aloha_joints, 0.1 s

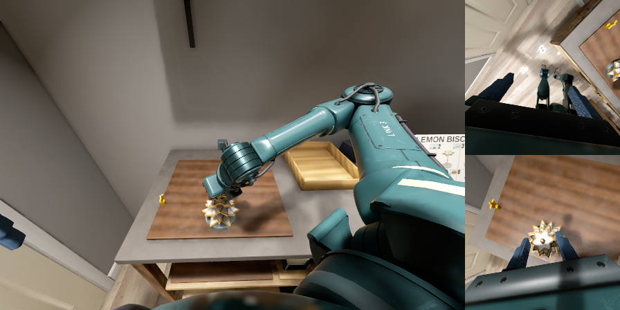R joints 106 55 -111 141 -121 77 92, 388 -182 148, 49 0 -87, -1 -100 0, 51. L joints -29 132 48 119 127 -82 54, 356 217 290, 0 0 -100, 0 -100 0, 110. Torso joints 430. Base. Head -32 36. Camera 103 -47 513, 68 -43 -59, -54 -84 0
[-0.505, 2.306, 0.845, 2.083, 2.213, -1.425, 0.944, 1.00, 1.854, 0.960, -1.939, 2.465, -2.104, 1.343, 1.600, 0.47, 0.430, 0.000, 0.000, 0.000, -0.566, 0.635]

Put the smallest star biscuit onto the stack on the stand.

[-0.505, 2.307, 0.845, 2.083, 2.213, -1.425, 0.944, 1.00, 1.830, 0.958, -1.950, 2.461, -2.135, 1.335, 1.608, 0.44, 0.430, 0.000, 0.000, 0.000, -0.564, 0.635]
